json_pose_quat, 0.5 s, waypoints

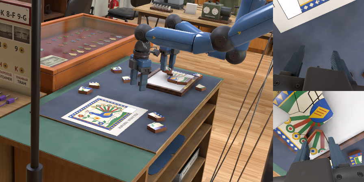R 362 -396 72, 0 0 -100, 88 47 0, 44. L 564 -142 76, 0 0 -100, 33 -94 0, 61. Base. Camera 966 1403 687, -23 -90 -37, -97 21 10
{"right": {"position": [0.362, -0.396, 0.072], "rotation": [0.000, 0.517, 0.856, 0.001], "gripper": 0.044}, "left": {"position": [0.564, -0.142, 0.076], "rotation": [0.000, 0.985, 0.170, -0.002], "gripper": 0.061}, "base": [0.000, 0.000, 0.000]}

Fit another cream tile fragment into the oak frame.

{"right": {"position": [0.359, -0.397, 0.067], "rotation": [0.001, 0.503, 0.864, 0.001], "gripper": 0.035}, "left": {"position": [0.565, -0.142, 0.076]}, "base": [0.000, 0.000, 0.001]}
